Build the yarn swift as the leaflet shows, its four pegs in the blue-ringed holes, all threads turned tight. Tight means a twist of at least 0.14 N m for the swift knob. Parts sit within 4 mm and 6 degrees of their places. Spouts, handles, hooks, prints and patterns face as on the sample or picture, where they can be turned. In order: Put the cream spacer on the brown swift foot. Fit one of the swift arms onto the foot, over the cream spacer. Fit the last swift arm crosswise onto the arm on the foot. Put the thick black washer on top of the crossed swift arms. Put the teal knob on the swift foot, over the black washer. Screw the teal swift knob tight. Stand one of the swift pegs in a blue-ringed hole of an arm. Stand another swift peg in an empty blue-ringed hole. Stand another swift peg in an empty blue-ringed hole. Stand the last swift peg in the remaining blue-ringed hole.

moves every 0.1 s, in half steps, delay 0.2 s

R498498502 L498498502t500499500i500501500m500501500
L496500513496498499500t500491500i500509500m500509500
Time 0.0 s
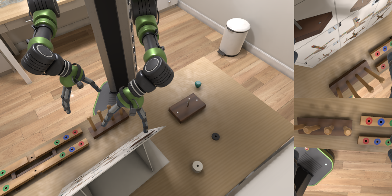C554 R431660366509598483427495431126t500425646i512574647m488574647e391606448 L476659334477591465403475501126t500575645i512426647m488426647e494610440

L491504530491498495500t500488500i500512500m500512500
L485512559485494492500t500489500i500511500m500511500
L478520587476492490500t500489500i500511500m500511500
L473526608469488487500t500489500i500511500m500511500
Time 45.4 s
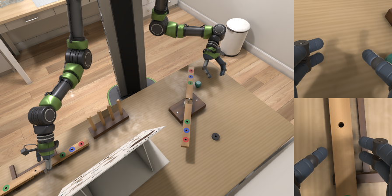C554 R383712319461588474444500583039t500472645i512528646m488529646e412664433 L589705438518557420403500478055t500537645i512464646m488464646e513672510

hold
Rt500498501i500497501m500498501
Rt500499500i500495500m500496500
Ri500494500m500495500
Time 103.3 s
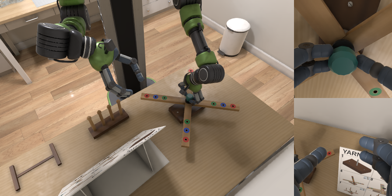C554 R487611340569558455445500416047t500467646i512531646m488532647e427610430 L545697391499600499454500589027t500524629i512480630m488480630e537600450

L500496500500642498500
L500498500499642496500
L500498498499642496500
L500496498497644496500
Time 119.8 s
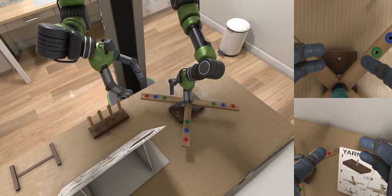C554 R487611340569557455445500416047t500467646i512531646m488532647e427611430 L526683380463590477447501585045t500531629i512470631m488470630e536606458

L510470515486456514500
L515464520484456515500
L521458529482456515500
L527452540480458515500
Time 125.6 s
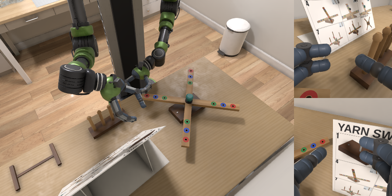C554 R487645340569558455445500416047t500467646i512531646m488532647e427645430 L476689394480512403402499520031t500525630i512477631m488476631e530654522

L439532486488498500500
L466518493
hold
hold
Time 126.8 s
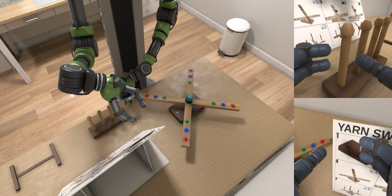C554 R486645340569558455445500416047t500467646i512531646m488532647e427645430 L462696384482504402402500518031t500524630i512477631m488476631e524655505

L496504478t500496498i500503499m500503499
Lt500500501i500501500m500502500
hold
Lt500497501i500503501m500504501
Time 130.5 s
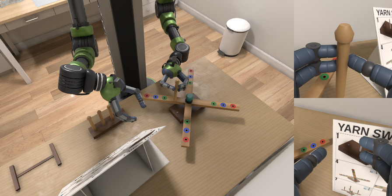C554 R486645340569557455445500416047t500467646i512531646m488532647e427645430 L530668381512504401401500488008t500512628i512487630m488487630e522654522

L637502506500480500500
L637510506500480500500
L634518504500480500500
L632526505500482500500
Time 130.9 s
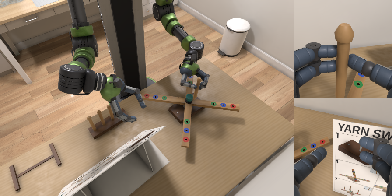C554 R487645340569558455445500416047t500467646i512531646m488532647e427645430 L556667381524504403403500476008t500512628i512487630m488487630e520655516

L627536506500482500500
L616542505500484500500t500492496m500508496
L592540505500486500500
L565532504500490500500
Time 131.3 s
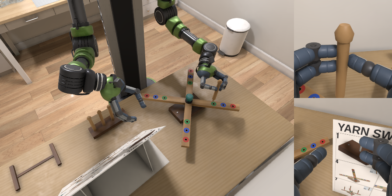C554 R487645340569558455445500416047t500467646i512531646m488532647e427645430 L578673382533504406406500467008t500512628i512487630m488487630e524655508

L535518504
hold
L502500502
hold
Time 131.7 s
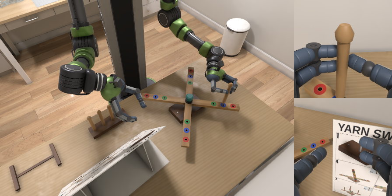C554 R487645340569558455445500416047t500467646i512531646m488532647e427645430 L587677382537503407407500463008t500513629i512487630m488487630e527655504

hold
hold
hold
L498500500
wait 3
L500500500504500499500
L500502498508500499500
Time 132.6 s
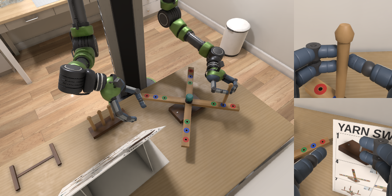C554 R487645340569558455445500416047t500467646i512531646m488532647e427645430 L586677382537504407407500463008t500513629i512487630m488487630e527655504

L499504496512500498500
L499504494512500498500
L501506496
L501508496
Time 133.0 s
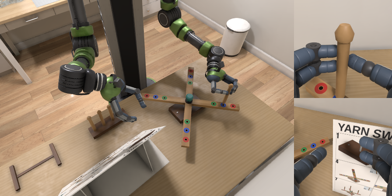C554 R487645340569558455445500416047t500467646i512531646m488532647e427645430 L587678381537508407407502463008t500513629i512487630m488487630e527655504

L501510496
L501510496
L500512500
L500514502
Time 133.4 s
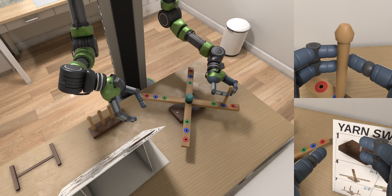C554 R487645340569558455445500416047t500467646i512531646m488532647e427645430 L587680380537510408407504463008t500513629i512487630m488487630e528655503

L499510504
hold
hold
hold
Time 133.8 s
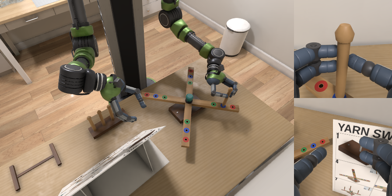C554 R487645340569558455445500416047t500467646i512531646m488532647e427645430 L587682380537510408407504463008t500513629i512487630m488487630e529655502

hold
L500502502
L500506500
L500510500
L498514502
L498514502
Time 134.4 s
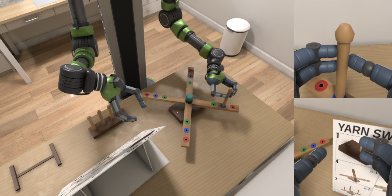C554 R487645340569558455445500416047t500467646i512531646m488532647e427645430 L587683380537510408407504463008t500513629i512487630m488487630e529655502

L498514502
L498514502
L498514502
R500498502 L498512502
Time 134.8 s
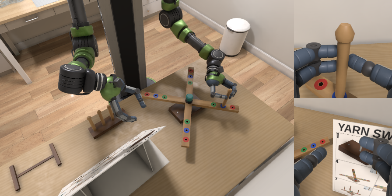C554 R486645340569557455445500416047t500467646i512531646m488532647e427645430 L587685380537510408407504463008t500513629i512487630m488487630e529655502

hold
Lt500492496i500507496
hold
hold
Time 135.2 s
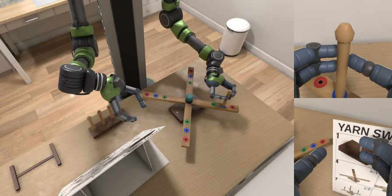C554 R487645340569557455445500416047t500467646i512531646m488532647e427645430 L587686380537509408407504463008t500512629i512487630m488487630e529655501

L498496500
L498490498t500494497i500506497m500506497
L498488498500502500500t500498499i500502499m500502499
Lt500501500i500499500m500499500
Lt500502500i500498500m500498500
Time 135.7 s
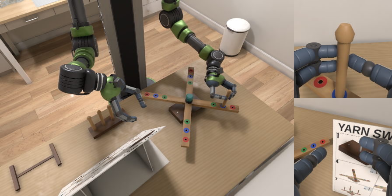C554 R487645340569558455445500416047t500467646i512531646m488532647e427645430 L587685379537510408407504463009t500513629i512487630m488487630e529655502

Lt500503500i500497500m500497500
Lt500504500i500496500m500496500
Lt500510500i500491500m500491500
hold
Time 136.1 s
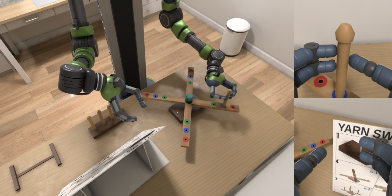C554 R487645340569558455445500416047t500467646i512531646m488532647e427645430 L587684379536510407407504464016t500516629i512484630m488484630e529655501

hold
hold
hold
hold
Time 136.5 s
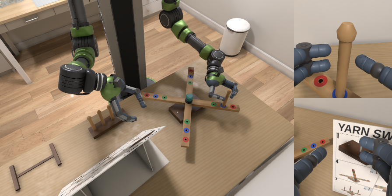C554 R487645340569558455445500416047t500467646i512531646m488532647e427645430 L587684379536510407407504464032t500525629i512476630m488476630e529655501

L493496519
L484494537
L464490550500502500500t500498500i500502500m500502500
L443484550498504500500t500500501i500500501m500500501
L414480532498510500500
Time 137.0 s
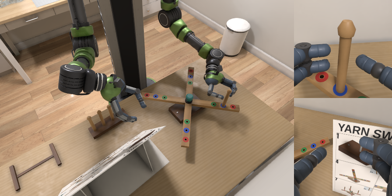C554 R487645340569558455445500416047t500467646i512531646m488532647e427645430 L584684384536510407407504464032t500525629i512477630m488476630e526655505

L391478514498514500500
L374482500498518500500
L368488495498518500500
L368494495496518501500m500501500
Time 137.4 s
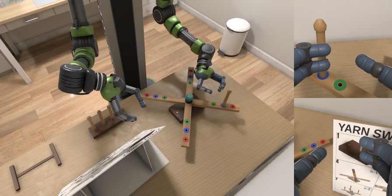C554 R487645340569558455445500416047t500467646i512531646m488532647e427645430 L568681388530510405405503470032t500525630i512476631m488476631e519655514

L366500496496520501500
L368504495496520501500
L368510495498520500500
L369514495498520500500
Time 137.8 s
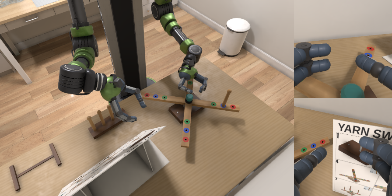C554 R487645340569558455445500416047t500467646i512531646m488532647e427645430 L545680387520508402402502480032t500525630i512476631m488477631e518654522

L368518495498520500500
L368522495498520500500
L368522495498520500500
L369522495498520502500
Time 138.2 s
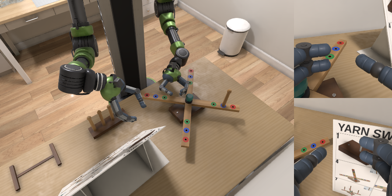C554 R487645340569558455445500416047t500467646i512531646m488532647e427645430 L523683386509507401400502491031t500525630i512476631m488477631e522653524

L369524495498520502500
L369524495498520502500
L369524495498520500500
L369524495498520500500
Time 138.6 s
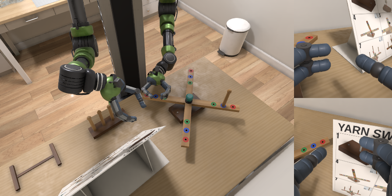C554 R487645340569558455445500416047t500467646i512531646m488532647e427645430 L500687384499506400400501502031t500525630i512476631m488477631e526654521

L369524495498520500500
L369522495498518502500
L369520495498518502500
L373516494498518502500
